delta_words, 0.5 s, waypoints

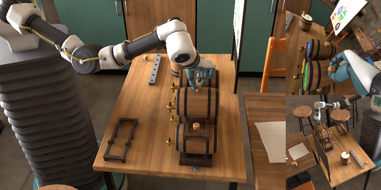R 129 633 871, 2 100 0, 68 -1 73, 16, tips 15 30 124, 24 61 125, 6 61 125, -10 43 56, -22 42 51. Base. Camera 918, -6 60 79, 100 10 0

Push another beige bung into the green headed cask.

R down 6 tipaway 0 close 15t502515495i498492497m500494497r500500500l500500500 B500500500
